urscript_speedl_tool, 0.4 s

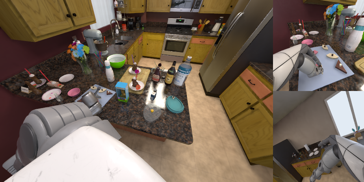R 555 33 -68, 47 42 78, 88 -13 -46, 104, tips 9 -10 133, 25 112 135, 7 113 135, -11 113 131. L -332 596 521, 24 83 50, 90 1 -44, 1, tips 16 -37 134, 17 -61 136, 7 -48 75, -11 -44 66. Base. Head 43 45. Camera 701, 0 71 70, 100 0 0

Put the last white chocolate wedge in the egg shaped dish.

speedl(in_tool([0.000, 0.001, 0.001, 0.00, 0.00, 0.00]), a=5) # right
rq_move(0) # right
set_thumb([0.000, 0.000, 0.000]) # right
set_index([0.000, 0.000, 0.000]) # right
set_middle([0.000, 0.000, 0.000]) # right
set_ring([0.000, 0.000, 0.000]) # right
speedl(in_tool([0.052, 0.237, 0.012, -0.14, 0.01, 0.22]), a=5) # left
rq_move(255) # left
set_thumb([0.000, 0.000, 0.000]) # left
set_index([0.000, 0.000, 0.000]) # left
set_middle([0.000, 0.000, 0.000]) # left
set_ring([0.000, 0.000, 0.000]) # left
set_base([0.000, 0.000, 0.000])
set_head([0.00, 0.00])
